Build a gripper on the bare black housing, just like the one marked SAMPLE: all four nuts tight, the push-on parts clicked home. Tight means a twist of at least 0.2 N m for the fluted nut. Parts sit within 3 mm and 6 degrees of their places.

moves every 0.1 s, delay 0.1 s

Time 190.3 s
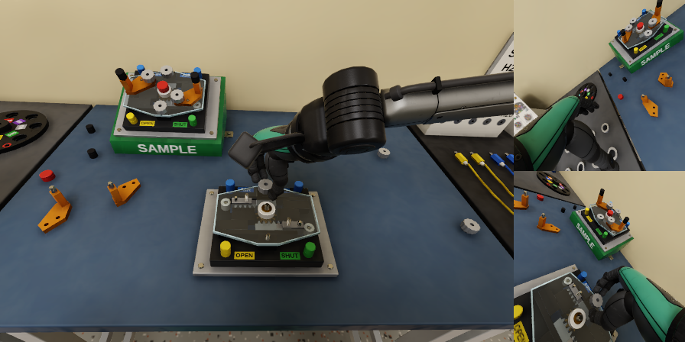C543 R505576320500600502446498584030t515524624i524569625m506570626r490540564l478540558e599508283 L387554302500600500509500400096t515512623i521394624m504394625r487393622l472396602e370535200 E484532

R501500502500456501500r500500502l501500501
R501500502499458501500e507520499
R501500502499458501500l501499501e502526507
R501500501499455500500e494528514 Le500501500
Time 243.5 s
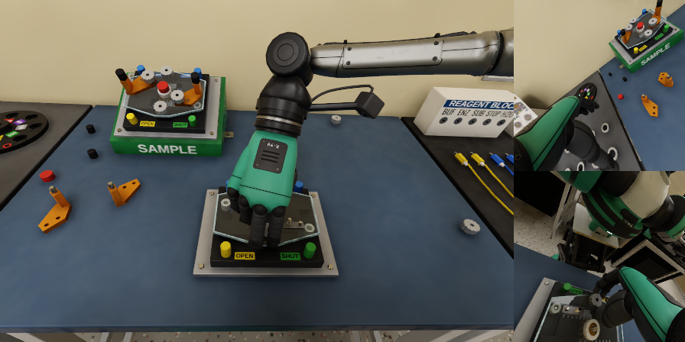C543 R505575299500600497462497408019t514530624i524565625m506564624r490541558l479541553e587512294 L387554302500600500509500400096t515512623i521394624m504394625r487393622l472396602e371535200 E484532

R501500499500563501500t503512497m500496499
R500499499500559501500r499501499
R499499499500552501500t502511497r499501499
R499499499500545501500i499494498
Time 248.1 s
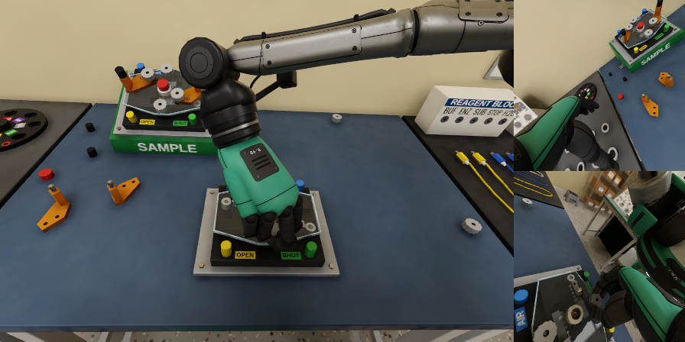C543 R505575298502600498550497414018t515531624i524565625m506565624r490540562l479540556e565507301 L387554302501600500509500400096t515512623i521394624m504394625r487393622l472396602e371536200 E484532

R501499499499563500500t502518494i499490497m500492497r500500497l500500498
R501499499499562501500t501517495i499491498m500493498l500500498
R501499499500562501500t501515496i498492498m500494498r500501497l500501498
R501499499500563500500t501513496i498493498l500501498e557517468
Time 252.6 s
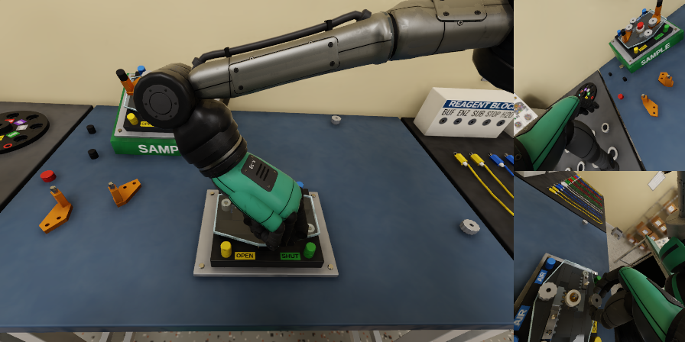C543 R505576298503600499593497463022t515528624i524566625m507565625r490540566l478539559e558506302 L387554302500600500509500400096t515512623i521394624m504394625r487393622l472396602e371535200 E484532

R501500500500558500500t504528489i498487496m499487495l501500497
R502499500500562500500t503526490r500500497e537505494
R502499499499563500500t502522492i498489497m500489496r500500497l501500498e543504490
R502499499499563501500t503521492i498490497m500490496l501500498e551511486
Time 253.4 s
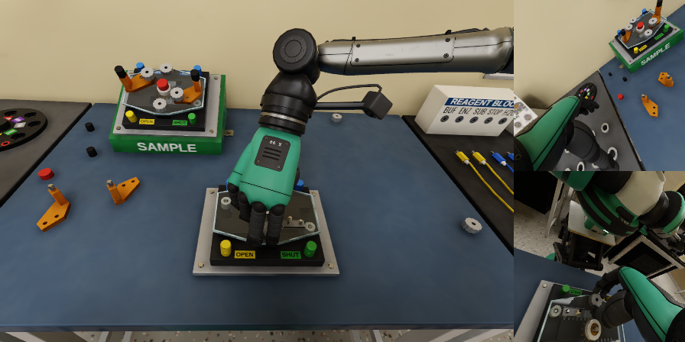C543 R506574298500600497456497410018t514531624i524565625m506564625r490540559l479539554e589511293 L387553301501600500509500400096t515512623i521394624m504394625r487393622l472396602e371535200 E484532

R501500498500562501500t502510497i499495499m500495498r500501498
R500499498500556501500t502509498i499496499m500496499r500501499l500501499
R499499498500550501500t501508498r500501499l500501499
R499499498501540501500t502508498r500501499e517502478
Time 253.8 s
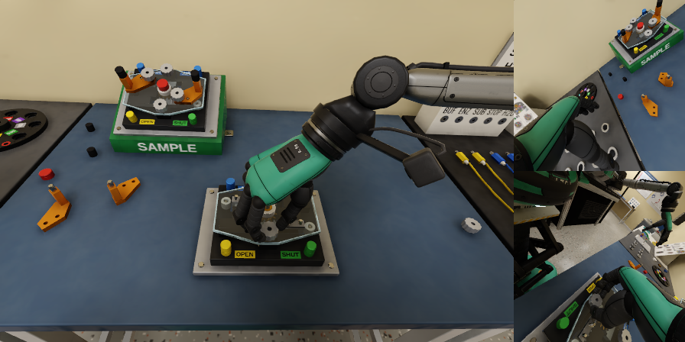C543 R506574298498600498403498475019t514530624i524565625m506564625r490541557l478540552e607516278 L387553302501600500509500400096t515512623i521394624m504394625r487393622l472396602e371535200 E484532

R499499499501523501500i499497499r500501499l500501499
Rr499501499
hold
hold
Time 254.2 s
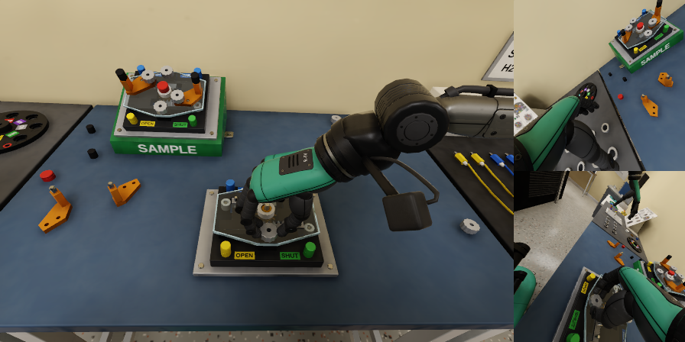C543 R505575298496600499401497513020t514529624i523564625m506564625r490542556l478542551e611517273 L387554302500600500509500400096t515512623i521394624m504394625r487393622l472396602e370535200 E484532

R499499499501497500500t501506499i500499500m500498499
R499500499501493500500t500501500i500499500m500499500e500505503
R500500500501481499500t500499500i500501500m500501500
R501501501500467499500t500499500i500502500m500502500
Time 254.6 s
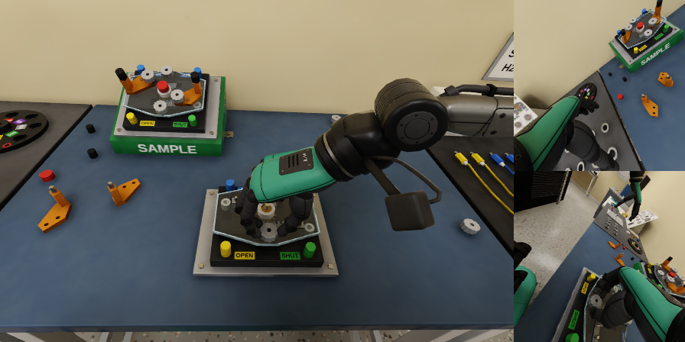C543 R505575298496600499400496509021t514528625i523564625m506564625r490542556l478542551e611518273 L387554302500600500509500400096t515512623i521394624m504394625r487393622l472396602e371535200 E484532

R500501501500453499500t500498500i500503500m500503500
R500501500500444500500t500498500i500503500m500503500
R499500500500439500500t500498500e459493539
R499500501500437500500t500498500m500502500r501499504l501498504
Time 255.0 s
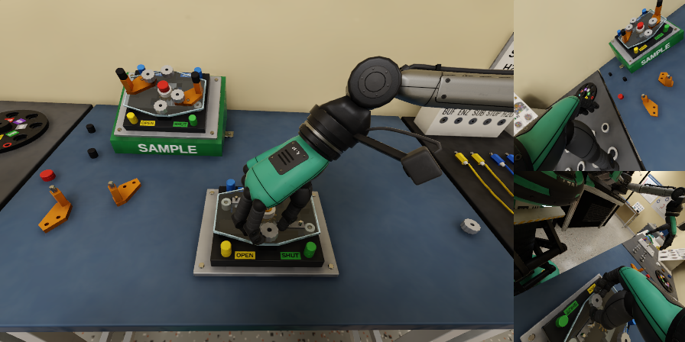C543 R506575298498600498413498452026t514526625i523568625m506567625r489542556l478542551e603517283 L387554302500600500509500400096t515512623i521394624m504394625r487393622l472396602e371535200 E484532

R499499501500436500500l500499503e447493536
R499500500500436500500t501499500r500498507l501498506
R499500500500437499500l500499503e446493524
R499500500501437499500r500500504l500500503e447488517
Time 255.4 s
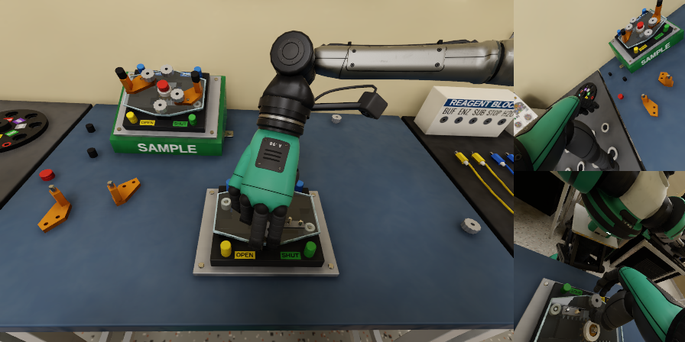C543 R506575298499600497483497402029t514525625i523569625m506569625r490541560l478540555e584515297 L387554302500600500509500400096t515512623i521394624m504394625r487393622l472396602e371535200 E484532

R500499500501437499500r500500502l500500502e452488511
R500500499501437499500r500500502e460491507
R500500500502437499500r500500502e467489503
R500500500502439499500l501500501e474479497
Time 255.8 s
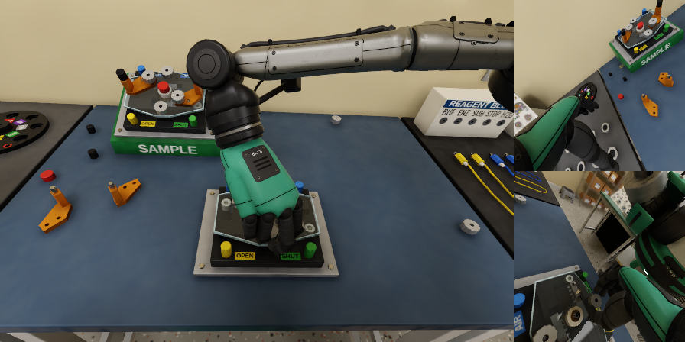C543 R505575298501600497565497424029t515524625i523569625m506569625r490540565l478539558e565512303 L387554302500600500509500400096t515512623i521394624m504394625r487393622l472396602e371535200 E484532

R500499501501458499500e483477494
R501499500501482499500
R501500500
hold
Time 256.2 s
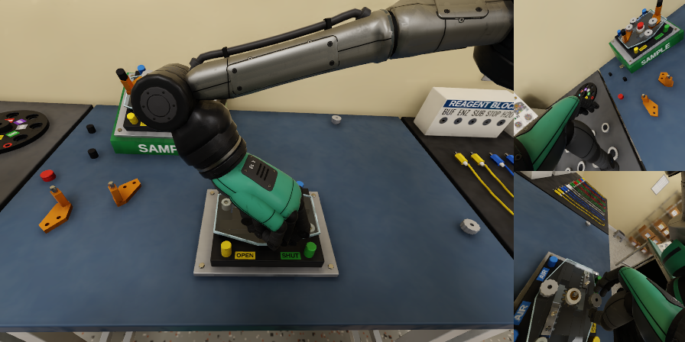C543 R505575298503600498596497473029t515524625i523569625m506569625r490540566l479539559e558505302 L387554302500600500509500400096t515512623i521394624m504394625r487393622l472396602e371535200 E484532

hold
hold
Rt500505500i500496501m501495500
R500499500500502500500
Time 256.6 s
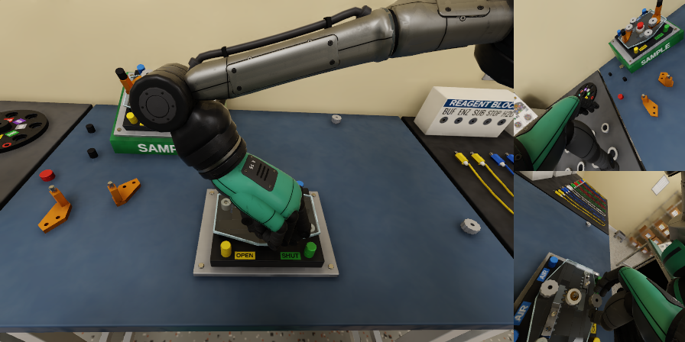C543 R505575298503600499596496473029t515524625i523569625m506569625r490540566l479539559e557505302 L387554302500600500509500400096t515512623i521394624m504394625r487393622l472396602e371535200 E484532

R500500500500505500500i500496500m500496500
R500500500500508500500t501508498i500496498m500496498r500500499
R500500500500518500500t502515496i499493498m499493497r500500497l500500498
R501500501500530500500t502517495i499493498m500492497e508502500
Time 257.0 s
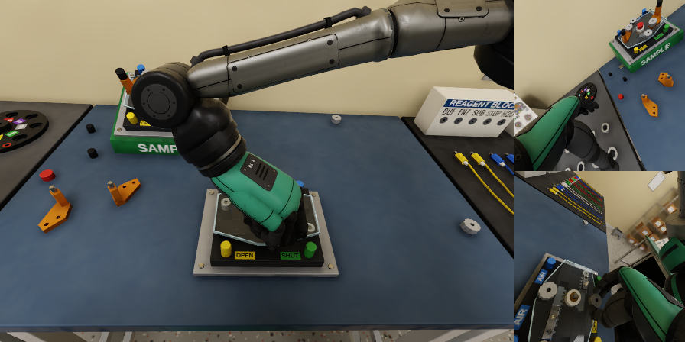C543 R505575298503600499594496467022t515528625i524566626m506565626r490540566l479539559e558505302 L387554302500600500509500400096t515512623i521394624m504394625r487393622l472396602e371535200 E484532

R501500501500545500500i499492498r500500497l501500497
R501499500500556500500t502515496r500500497e526503497
R502500500500562500500t503513496i499493498r500500497l501501498
R502499500500563501500t503512497i499495499m499495498r500500497l500500498e544505490
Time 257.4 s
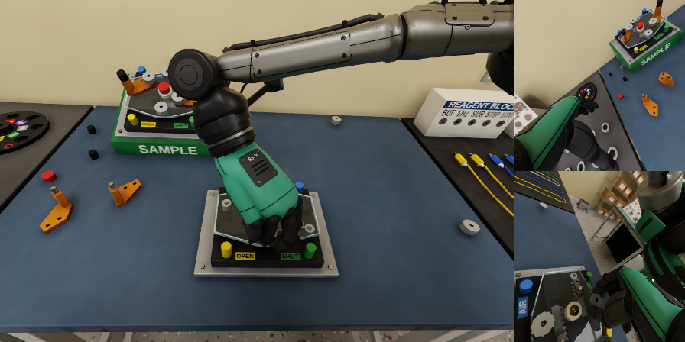C543 R505576299503600498561497421019t514530624i524565625m507564625r490540562l479539556e564507302 L387554302501600500509500400096t515512623i521394624m504394625r487393622l472396602e371535200 E484532

R502499500500563501500t503510498i499496499m499496499r500500497l500500498e553512486
R502500500500563500500t503509498l500500498
R502500500499564500500t503508498i499496499m500497499r500501497l500501498
R502499499500564501500t503506498i499497499r500501498
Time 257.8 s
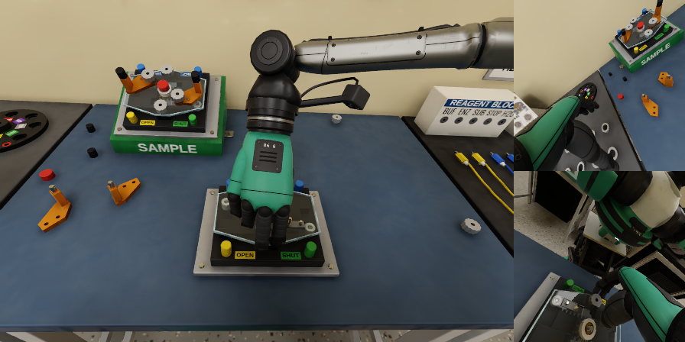C543 R506575298501600497478498403020t514530624i524565625m506564625r490540559l479540553e583510296 L387554302501600500509500400096t515512623i521394624m504394625r487393622l472396602e371535200 E484532

R502500499500563501500t502505499m500498499r499502499
R501500498500562501500m500497499
R500499498500557501500t502509498i499495499m500495498
R500499498500551501500t503512497i499493498m500494498l500501500e527507469
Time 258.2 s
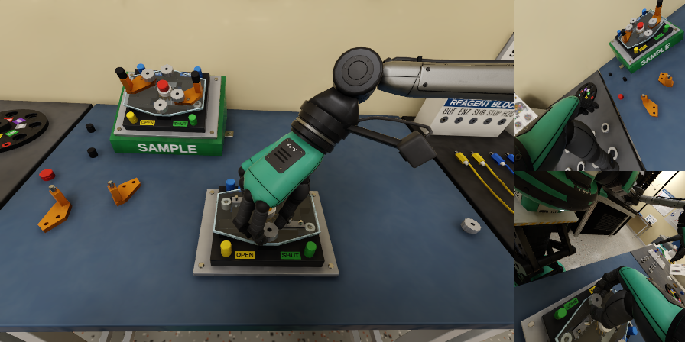C543 R506575298499600498410498456020t514530624i523566625m506565625r490542557l479541552e603515282 L387553302501600500509500400096t515512623i521394624m504394625r487393622l472396602e371535200 E484532

R499499498500541501500r500501499l500501499
R498498498501523501500t503511497
Ri499495498
Rt503511497i500496499m500496498
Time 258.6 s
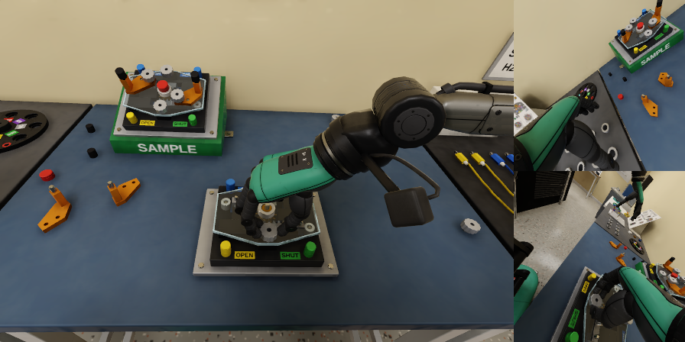C543 R506575298497600499401497510020t514529624i523565625m506564625r490543557l478542551e611517273 L387554302500600500509500400096t515512623i521394624m504394625r487393622l472396602e371535200 E484532

hold
Rt502507499i500498500m500498500
R500499498500497500500t500501500i499500500m500500501
R500499499500490500500t500499500i499501500m500501500
R500500499500477500500t500499500i500501500m500501500
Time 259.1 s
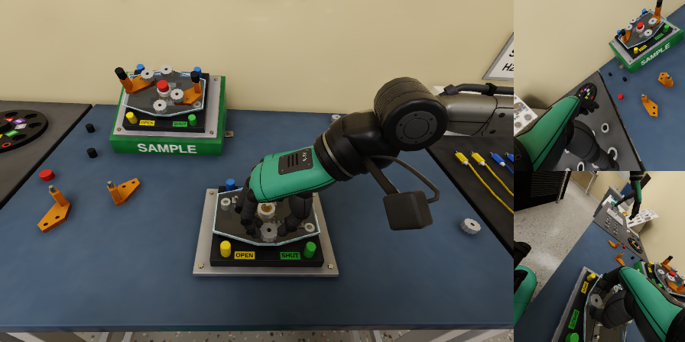C543 R506575298497600499401497510021t514528625i524565625m506564626r490543556l478542551e611518273 L387554302500600500509500400096t515512623i521394624m504394625r487393622l472396602e371535200 E484532

R500501500501462500500t500498499i500502499m500502499
R500501501501450500500t500498500i500503500m500503500
R500500501500443500500t500498500i500502500
R499499501499439500500t500498500i500500501
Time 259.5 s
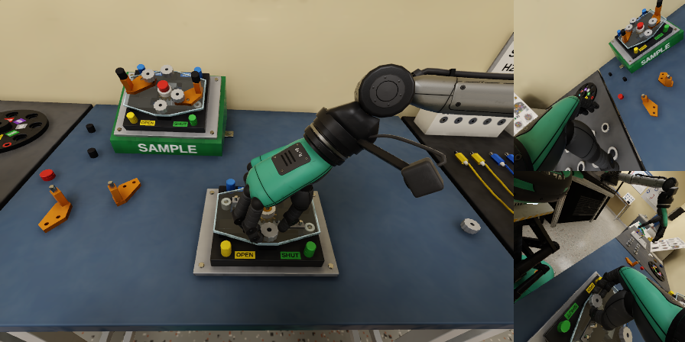C543 R506575298498600499407498464026t514526624i523567625m506567625r490543556l478542551e605517280 L387554302500600500509500400096t515512623i521394624m504394625r487393622l472396602e371535200 E484532

R499500500500437500500t501499500i501500500m500502500r500499502l500499501e450495539
R498500500500436500500r500498506l501498505e445494534
R499500500500436500500i500501500r500498506l500499504e446494528
R499500500500437499500m501500500r500499503l500499503e447494522
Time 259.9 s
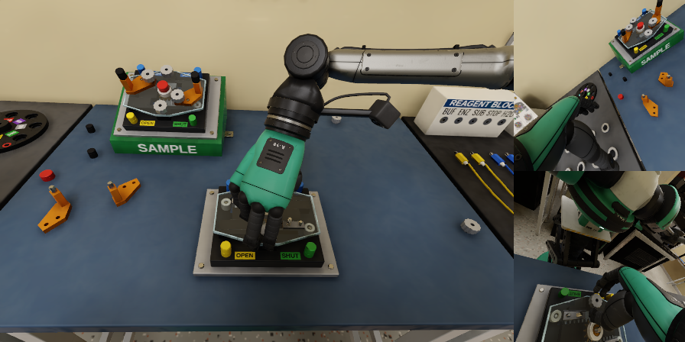C543 R505575298499600497468497405029t514524624i524568625m506569625r490542559l478540553e587515295 L387554302500600500509500400096t515512623i521394624m504394625r487393622l472396602e371535200 E484532

R499500500501437499500r500500502l500500502e449489515
R500500500502437499500r500500502e454490510
R501500500502437499500l500500502e462491505
R501500500502437499500r500500502e469486501
